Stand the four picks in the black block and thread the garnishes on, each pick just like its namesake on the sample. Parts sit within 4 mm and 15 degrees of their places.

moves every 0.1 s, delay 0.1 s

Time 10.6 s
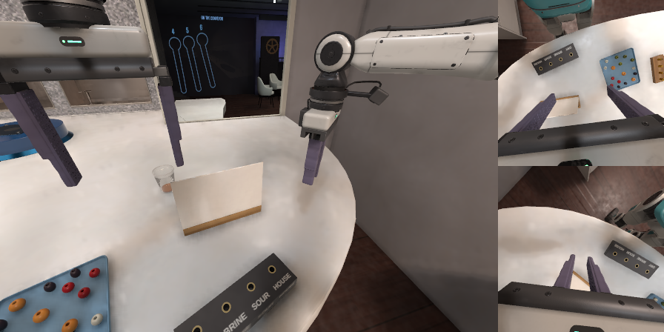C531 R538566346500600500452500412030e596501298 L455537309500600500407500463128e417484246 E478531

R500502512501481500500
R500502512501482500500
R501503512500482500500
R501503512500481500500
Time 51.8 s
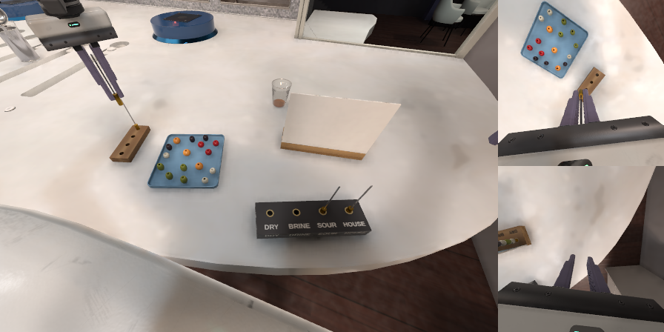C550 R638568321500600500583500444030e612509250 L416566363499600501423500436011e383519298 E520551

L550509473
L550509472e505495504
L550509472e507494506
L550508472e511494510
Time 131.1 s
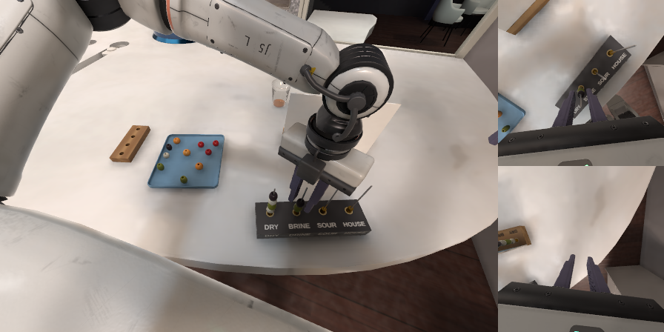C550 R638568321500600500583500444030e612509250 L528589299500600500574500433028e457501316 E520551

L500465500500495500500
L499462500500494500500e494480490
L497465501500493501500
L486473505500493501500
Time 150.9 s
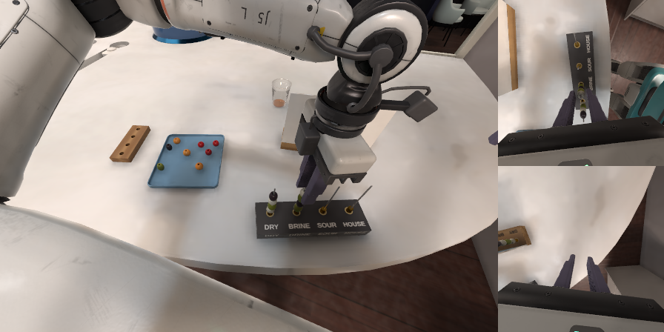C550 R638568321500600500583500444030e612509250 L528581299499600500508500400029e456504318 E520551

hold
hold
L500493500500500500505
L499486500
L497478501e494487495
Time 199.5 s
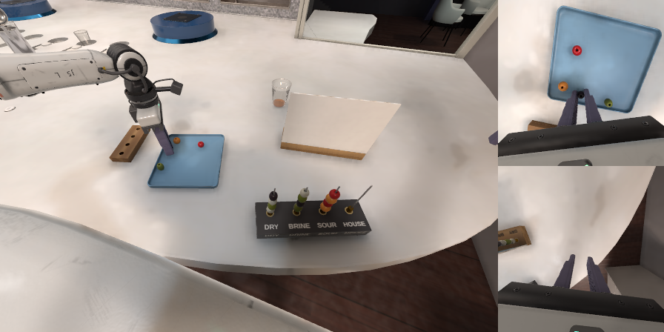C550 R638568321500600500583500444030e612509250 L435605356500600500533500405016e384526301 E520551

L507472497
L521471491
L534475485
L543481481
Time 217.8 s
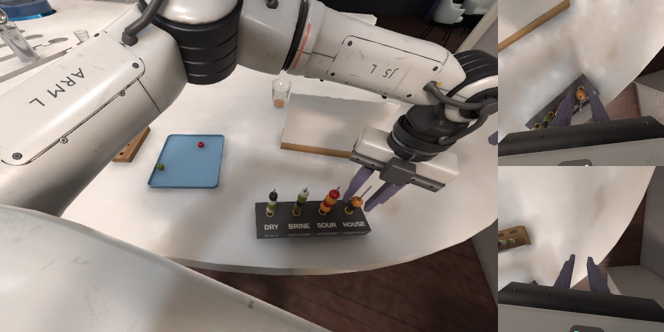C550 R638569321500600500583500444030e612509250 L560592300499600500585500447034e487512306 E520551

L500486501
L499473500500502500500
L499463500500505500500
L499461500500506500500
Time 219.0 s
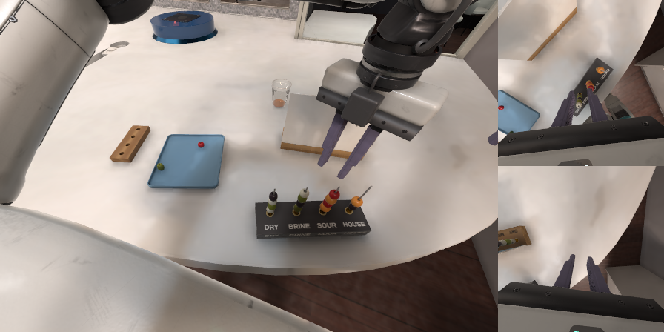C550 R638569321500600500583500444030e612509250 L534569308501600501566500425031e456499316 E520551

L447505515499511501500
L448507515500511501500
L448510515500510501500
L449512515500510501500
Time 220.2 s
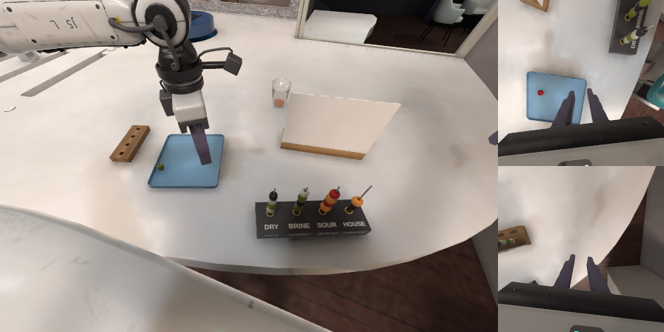C550 R638568321500600500583500444030e612509250 L468583328501600500523500403031e392518307 E520551

L450514515500511501500e468518474
L450514515500511500500e472517473
L452514514500510500500
L459514512501509501500
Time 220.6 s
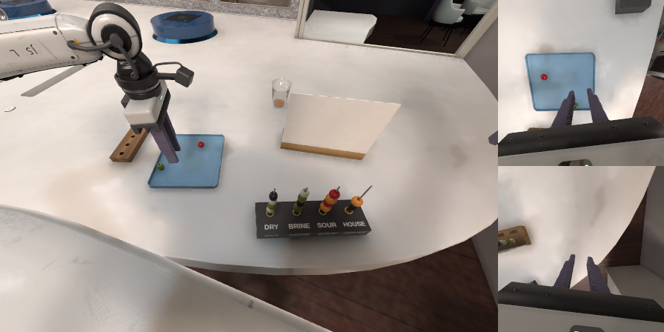C550 R638568321500600500583500444030e612509250 L446589335501600500507500400031e379526295 E520551

L468515509501508501500
L480513506500505501500
L490510503500502501500
L497506501
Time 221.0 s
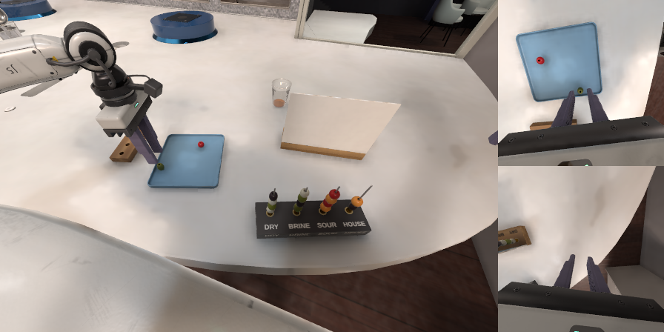C550 R638568321500600500583500444030e612509250 L434595338501600500497500400031e375529290 E520551

hold
hold
hold
hold
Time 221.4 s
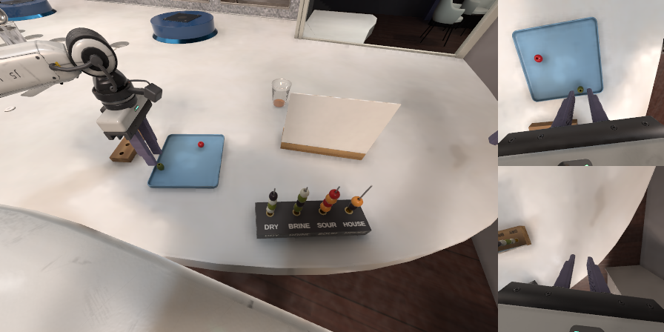C550 R638568321500600500583500444030e612509250 L433596338500600500497500400031e375529290 E520551

L501506501
L502513501
L502519500
L501522500
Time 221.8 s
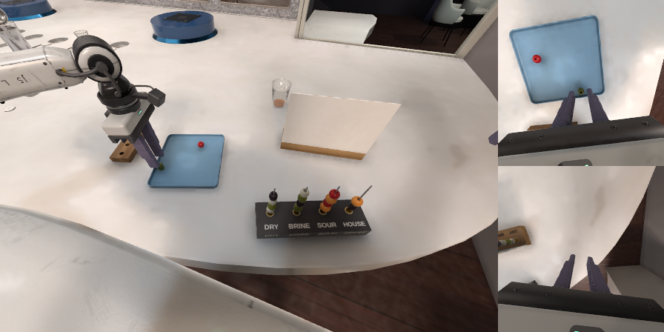C550 R638568321500600500583500444030e612509250 L434601338500600500497500400031e376530291 E520551

L501519500
L500513500
L500507500
hold
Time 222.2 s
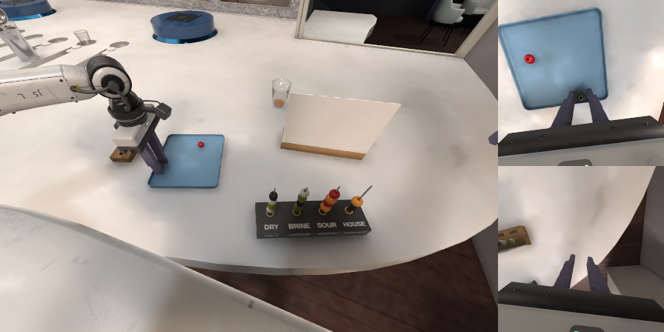C550 R638568321500600500583500444030e612509250 L434607338500600500497500400031e376531291 E520551

hold
hold
L500500500500500500482
hold
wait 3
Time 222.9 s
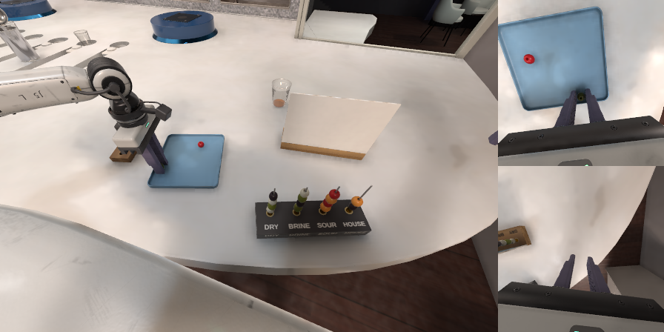C550 R638568321500600500583500444030e612509250 L434607338500600500497500400017e376531291 E520551

hold
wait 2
L500493500
L501485500
L504476499
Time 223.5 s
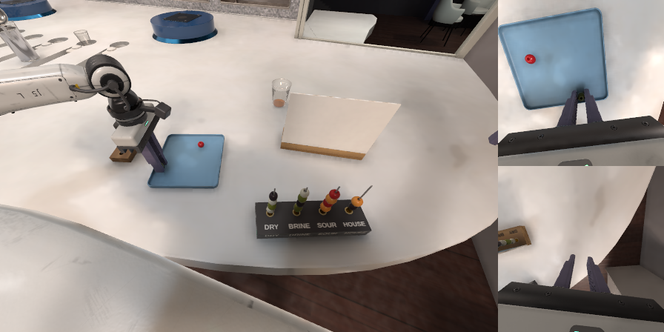C550 R638568321500600500583500444030e612509250 L434604338500600501497501400017e376531291 E520551

L510470497
L524469493e510488513
L539473488e517482521
L548478486
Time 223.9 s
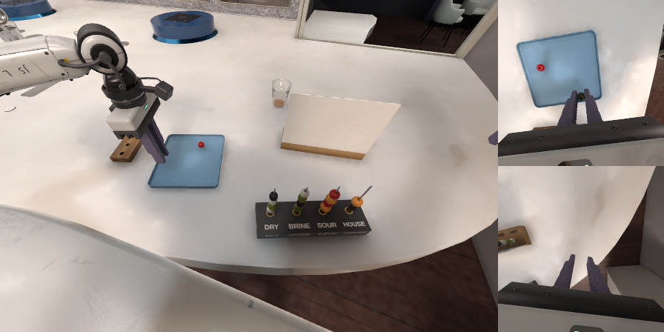C550 R638568321500600500583500444030e612509250 L445592335500600501497501400017e380526296 E520551

L551482485
L552484485
L552484484499501499500
L552484484e539480524
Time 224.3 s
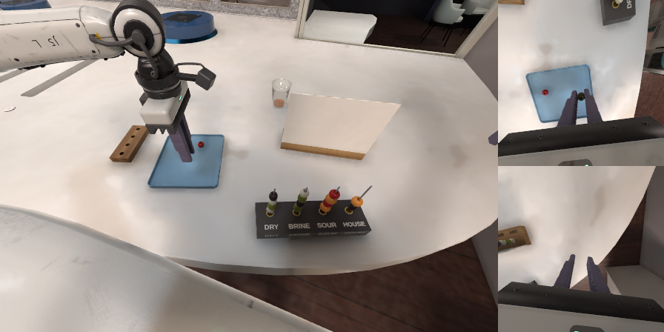C550 R638568321500600500583500444030e612509250 L467584328499600500497500400017e395518309 E520551

L552484485e542478521
L552484485
L552484485
L552483485
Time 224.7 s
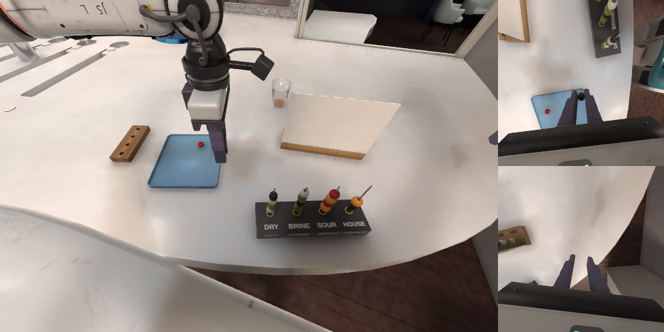C550 R638568321500600500583500444030e612509250 L489577321499600500497500400017e415510317 E520551

L552483485
L552484484e550484504
L552485485e551485500
L553488485e552489497
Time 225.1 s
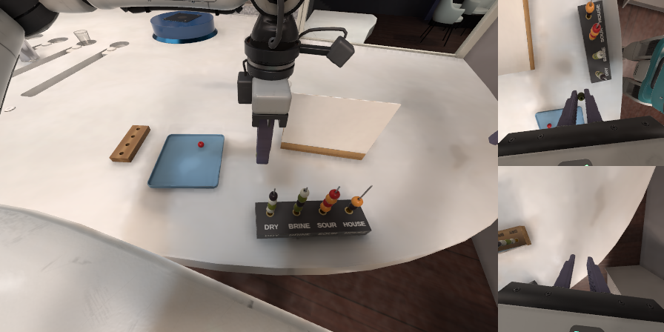C550 R638568321500600500583500444030e612509250 L512570315499600500497500400017e438503319 E520551

L554492484e552493495
L554495484
L554497484
L553498484
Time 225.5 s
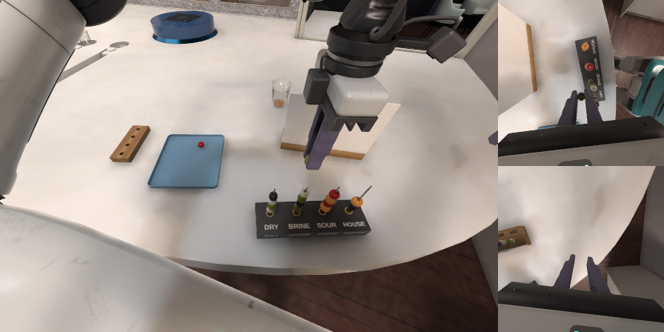C550 R638569321500600500583500444030e612509250 L536567307499600499497499400017e461501315 E520551

L552497485
L546497487
L539498490
L527499494
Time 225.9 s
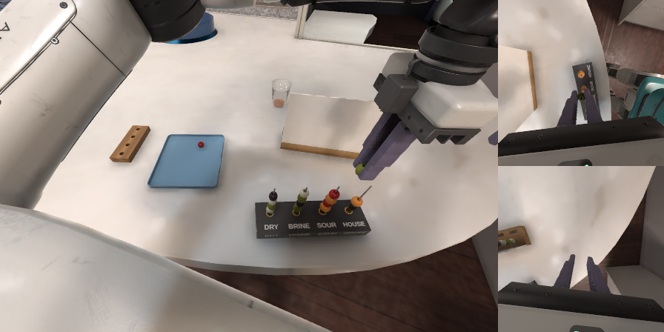C550 R638569321500600500583500444030e612509250 L556566301499600499497499400017e481503306 E520551

L515499496
L506499499
L502500500
hold
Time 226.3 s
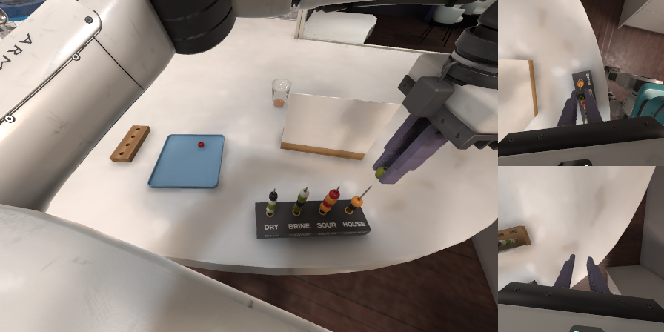C550 R638568321500600500583500444030e612509250 L560566299500600500497500400017e485503304 E520551

hold
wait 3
L501505501
L502511501
L502516501
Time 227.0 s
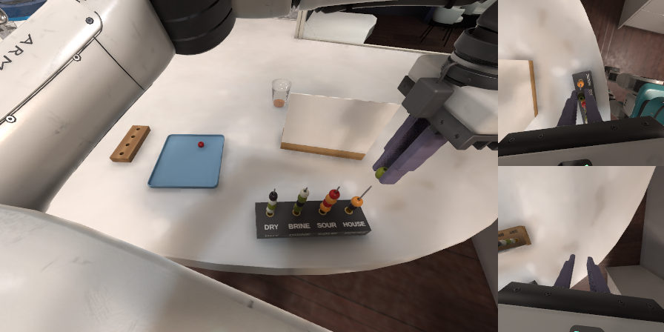C550 R638569321500600500583500444030e612509250 L560567300500600500497500400017e485505304 E520551

L502517501
L501515500
L500513500
L500516500
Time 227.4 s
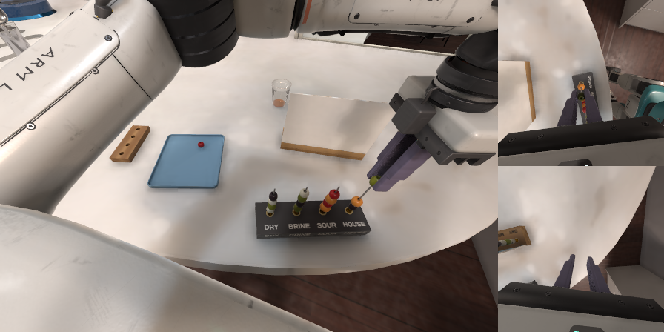C550 R638569321500600500583500444030e612509250 L561574300500600500496500400017e486508305 E520551

L500520500
L500522500
L500521501
L500517500
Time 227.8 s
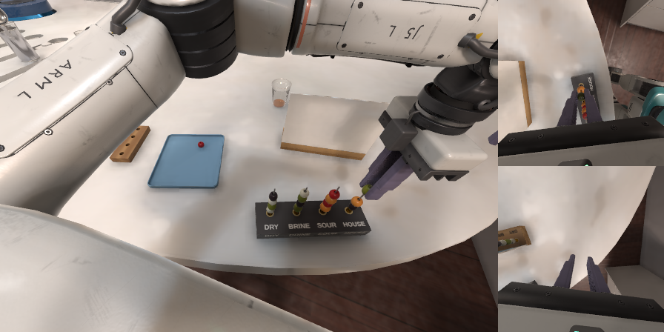C550 R638569321500600500583500444030e612509250 L561583300500600500497500400017e486512307 E520551

L500511500
L500505500
L500501500500499500500
hold
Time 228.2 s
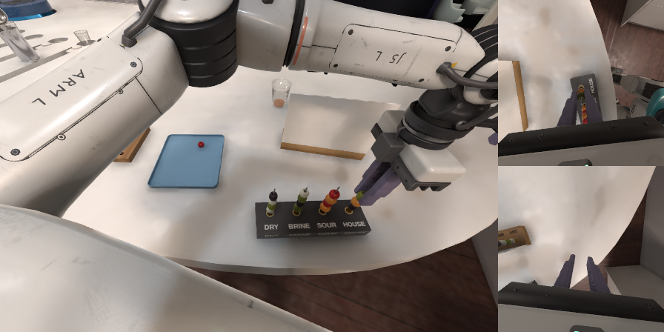C550 R638569321500600500583500444030e612509250 L561587300500600500497500400017e486513307 E520551

hold
L500500500500500500512
hold
hold
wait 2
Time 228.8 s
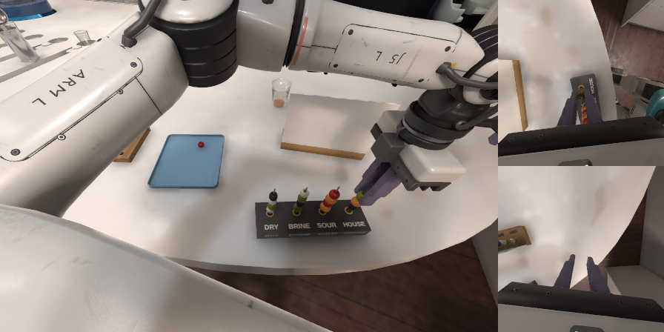C550 R638569321500600500583500444030e612509250 L561587300500600500497500400029e486513307 E520551

hold
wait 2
L500493500
L500485500
L500474500
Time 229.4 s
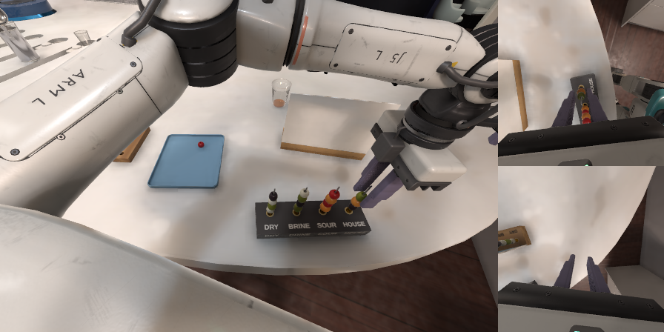C550 R638569321500600500583500444030e612509250 L561585300500600500497500400029e486512307 E520551

L499466501
L493467503
L485474509
L472485517e474486511
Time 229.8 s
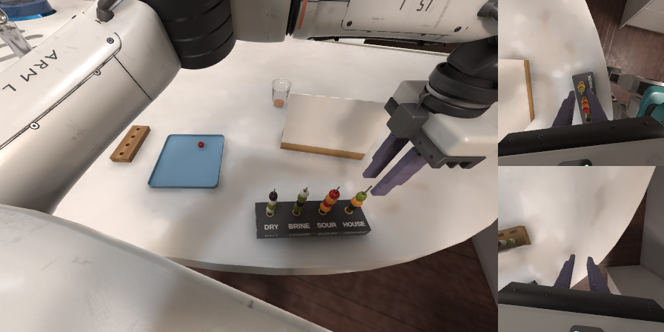C550 R638569321500600500583500444030e612509250 L559572301500600500497500400029e482506307 E520551

L461495524e462491518
L454501528
L453505528
L453509528
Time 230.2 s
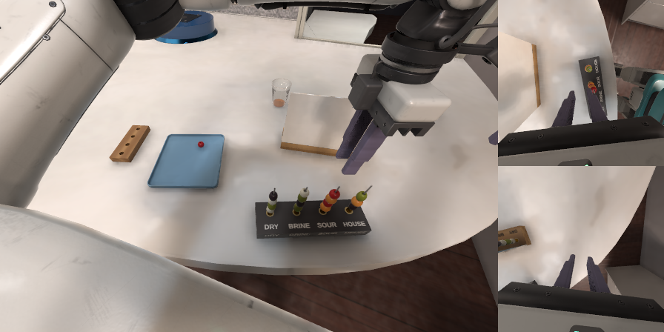C550 R638568321500600500583500444030e612509250 L542569312501600500497500400029e464503315 E520551

L453512528
L453513528
L454512528
L454512528
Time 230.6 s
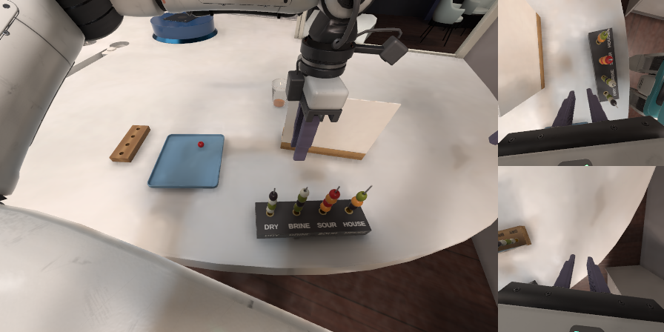C550 R638568321500600500583500444030e612509250 L522574324501600500497500400029e444507321 E520551

L454513528e459507501
L454513528
L454512528
L454513528
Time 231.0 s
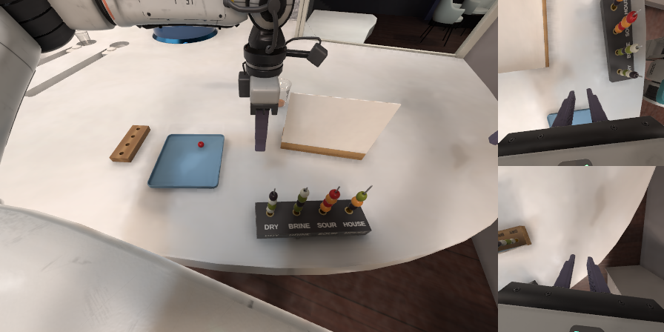C550 R638568321500600500583500444030e612509250 L502580337501600500497500400029e426511321 E520551

L453514528
L453513528
L454512528
L455513528e475508491
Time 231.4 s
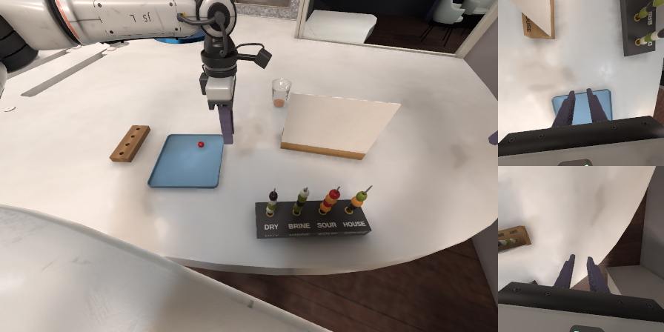C550 R638568321500600500583500444030e612509250 L481585349501600500497500400029e411517318 E520551

L456514527e478507491
L462514524
L469515518
L481513511
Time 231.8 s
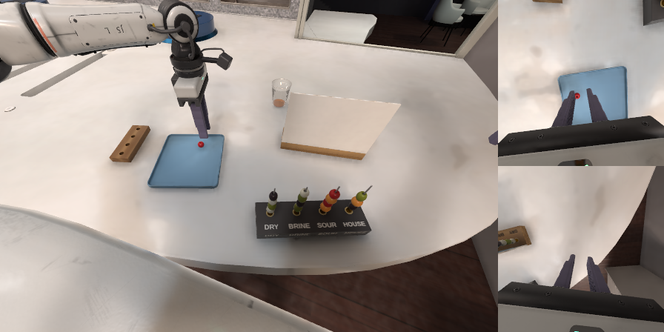C550 R638568321500600500583500444030e612509250 L464592360500600499497499400029e403521315 E520551

L491510506
L497506503
hold
hold
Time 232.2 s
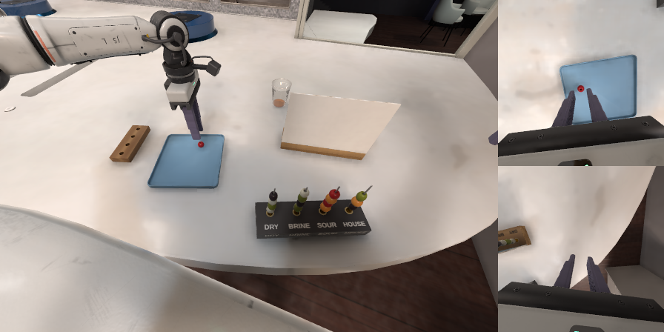C550 R638568321500600500583500444030e612509250 L460596363500600500497500400029e402522315 E520551

hold
hold
L501503500
L501508500
L500515499
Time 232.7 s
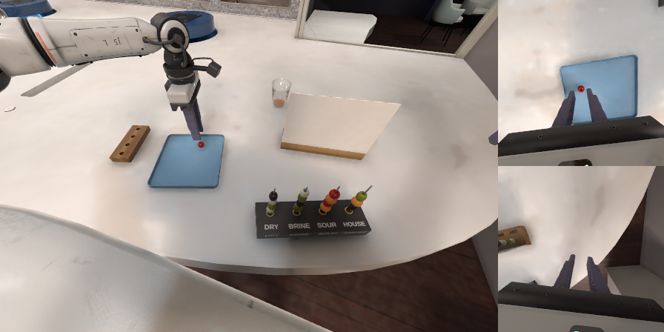C550 R638568321500600500583500444030e612509250 L460597363500600500497500400029e403523315 E520551

L500519500
L500520500
L500518500
L500513500
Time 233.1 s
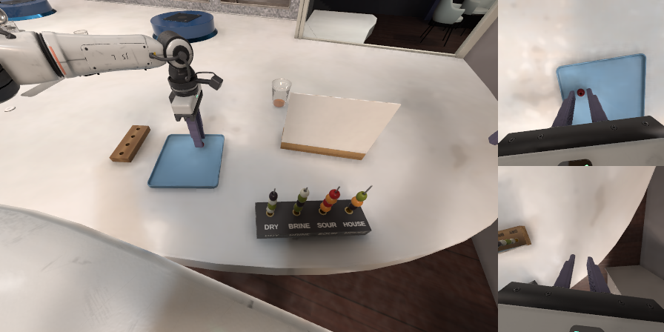C550 R638568321500600500583500444030e612509250 L460605363500600500497500400029e403526316 E520551

L500508500
L500504500501500500500
L500501500
hold
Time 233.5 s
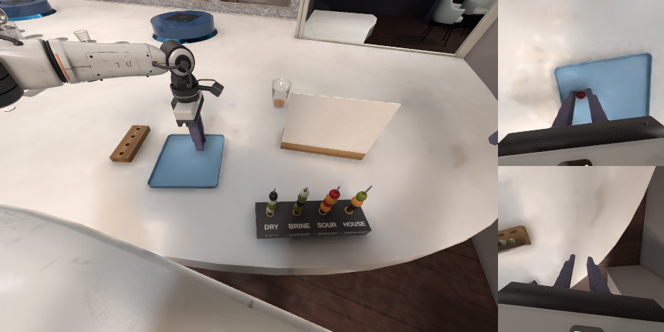C550 R638568321500600500583500444030e612509250 L460608363500600500497500400029e403527316 E520551

hold
L500500500500500500486
hold
hold
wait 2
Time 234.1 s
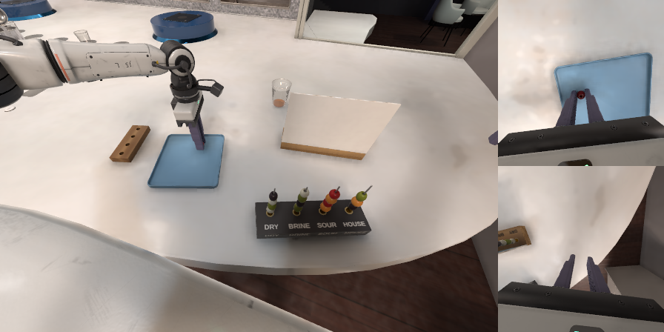C550 R638568321500600500583500444030e612509250 L460608363500600500497500400019e403527316 E520551

hold
L500500500500500500495
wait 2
L500493500
L501485500
L503476498
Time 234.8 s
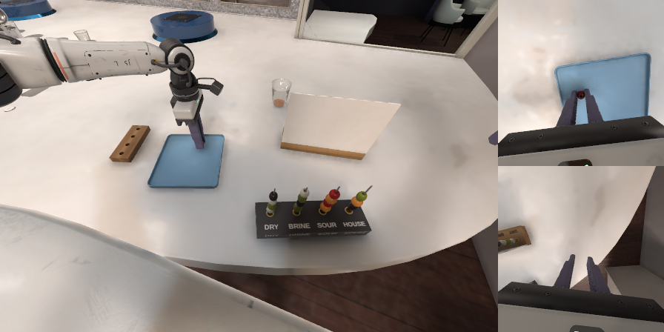C550 R638568321500600500583500444030e612509250 L460604363500600501497501400019e403526315 E520551

L508471495e502486499
L521471487e508485502
L534474479e516485506
L543479474
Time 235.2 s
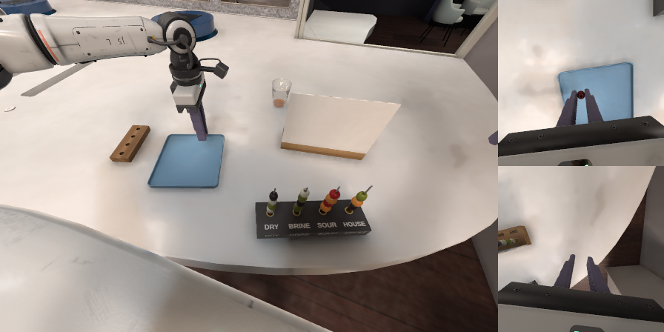C550 R638568321500600500583500444030e612509250 L469592357500600501497501400019e406520316 E520551

L546482472
L546484471
L545485472
L546485472
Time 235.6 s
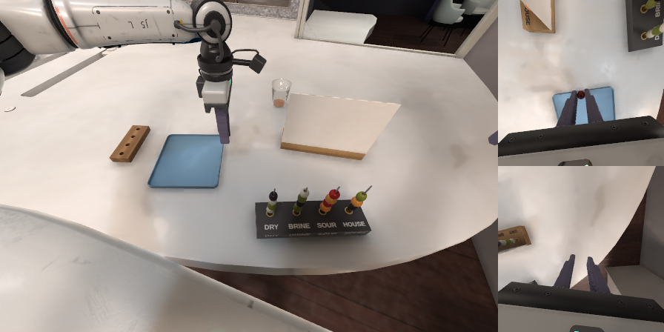C550 R638568321500600500583500444030e612509250 L488585345499600501498501400019e418515320 E520551

L546485471e535486505
L546485471e537485503
L546485472e539488502
L546485472e540489500
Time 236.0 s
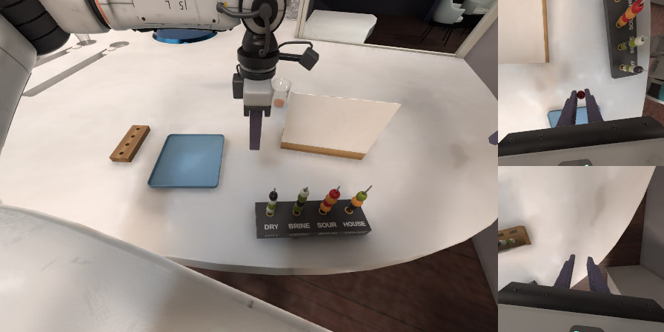C550 R638568321500600500583500444030e612509250 L508578332499600501497501400019e434509321 E520551

L545484472e541488497
L545484472e542489494
L546485471e543491491
L546487472e544493489
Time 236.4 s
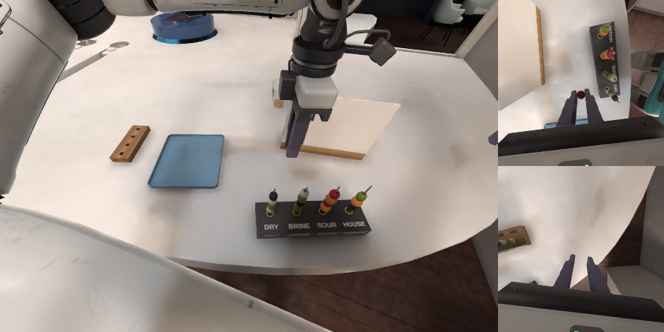C550 R638568321500600500583500444030e612509250 L528572319499600500497500400019e453504319 E520551

L546488472e544493486
L546490471
L546493471
L541495475
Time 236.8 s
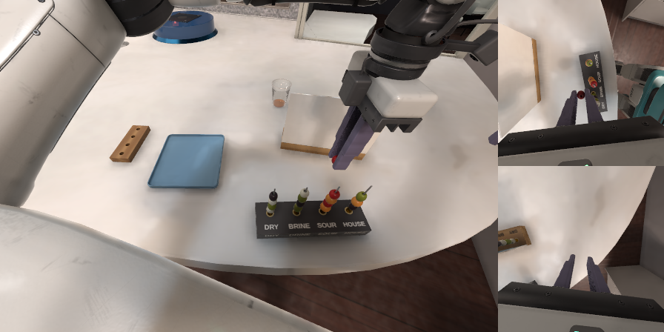C550 R638568321500600500583500444030e612509250 L548567306499600500497500400019e474502311 E520551

L533496480
L522497487
L513498492
L506499496499501499500
